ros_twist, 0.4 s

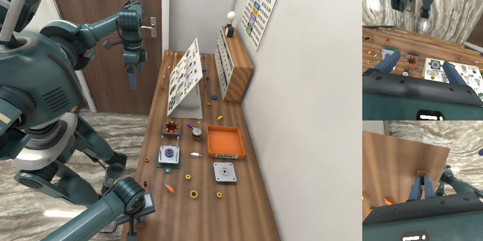R 385 -291 29, 0 0 -100, -92 -38 -1, 10. L 317 155 275, 0 0 -100, 0 100 0, 110. Base. Camera 488 -463 687, 3 69 -72, 100 3 7

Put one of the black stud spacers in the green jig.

right_twist: {linear: {x: 0.008, y: 0.020, z: 0.116}, angular: {x: 0.00, y: 0.00, z: 0.00}}
right_gripper: {position: 0.000}
left_twist: {linear: {x: 0.000, y: 0.000, z: 0.000}, angular: {x: 0.00, y: 0.00, z: 0.00}}
left_gripper: {position: 0.110}
cmd_vel: {linear: {x: 0.000, y: 0.000}, angular: {z: 0.000}}
